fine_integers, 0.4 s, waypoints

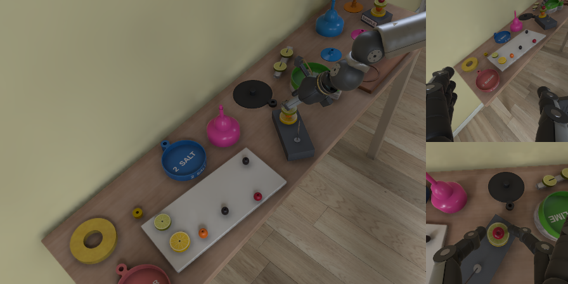R 617 -363 989, 64 -8 -76, -8 -100 3, 33, tips 0 -26 145, 23 102 130, 0 25 147, -23 100 131. L 409 343 1122, 66 -54 -52, -74 -59 -32, 126, tips 0 76 145, 23 -74 147, 0 -74 147, -23 -74 147. Base. Camera 240 362 1816, 44 -44 -78, -78 -62 -9
61656,-36300,98878,28936,-1018,10582,3323,0,-2629,14501,2303,10207,12973,0,2464,14702,-2303,10004,13148,40926,34322,112190,22469,-13424,14575,12610,0,7575,14485,2303,-7409,14653,0,-7409,14653,-2303,-7409,14653,0,0,0

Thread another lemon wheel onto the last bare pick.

61884,-29364,101055,29314,644,10689,5054,0,-3633,14503,2303,10300,12864,0,3439,14705,-2303,10341,12822,40906,34327,112192,22464,-13411,14577,12610,0,7576,14485,2303,-7410,14652,0,-7410,14652,-2303,-7410,14652,0,14,2
